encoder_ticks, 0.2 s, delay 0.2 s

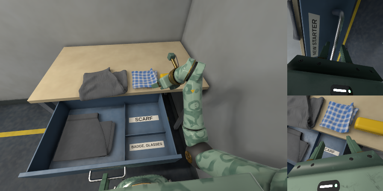R joints 30 -5 -5 116 149 124 118, 549 -129 919, 55 32 -77, 51 -86 0, 70. L joints -40 26 -41 113 -76 -55 25, 184 160 694, 85 0 -52, -52 1 -85, 34. Torso joints 289. Base. Head -6 52. Camera 161 -7 1317, 62 -6 -78, -10 -100 0
2393,1989,1990,3366,3746,3463,3393,70,1595,2346,1576,3332,1180,1423,2330,34,289,0,0,2048,1983,2636

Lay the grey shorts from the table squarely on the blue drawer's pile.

2393,1989,1990,3366,3746,3463,3393,70,1540,2370,1568,3363,1127,1383,2375,43,289,0,0,2048,1983,2636
